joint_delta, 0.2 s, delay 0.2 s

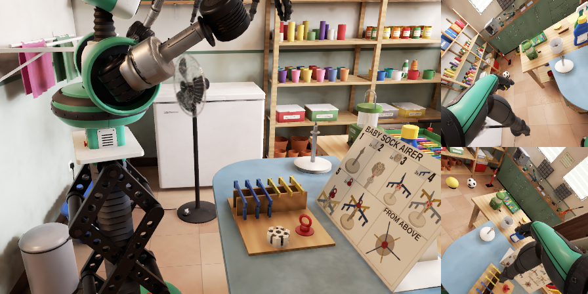R joints 123 30 -76 80 83 -101 49, 498 -104 579, 0 -1 -100, 100 0 0, 96, tips 15 -12 123, 21 106 124, 4 106 125, -13 107 122, -28 104 102. L joints 105 52 -48 98 78 -114 38, 435 261 571, 1 0 -100, -100 0 -1, 96, tips 15 12 123, 21 -106 124, 4 -106 125, -13 -107 122, -28 -104 102. Torso joints 368. Base. Camera -120 -1130 585, 38 86 -35, 91 -41 -1

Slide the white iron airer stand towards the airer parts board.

R500503500502500500499500t500500500i500500500m500500500r500500500l500500500 L501498499501500499502500 B515602536
